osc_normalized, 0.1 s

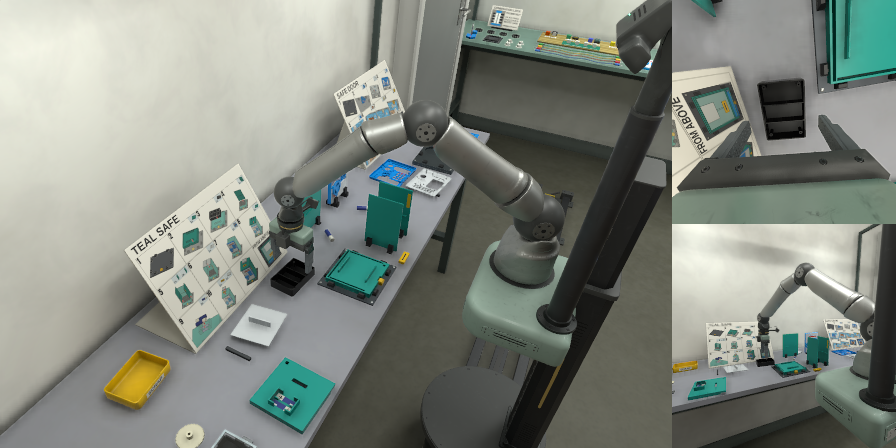R 598 237 75, 0 0 -100, -100 9 0, 97. Camera 50 1105 989, 35 -71 -61, -89 -46 3

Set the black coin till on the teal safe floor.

[0.000, 0.002, -0.009, 0.000, 0.000, 0.000, -0.77]
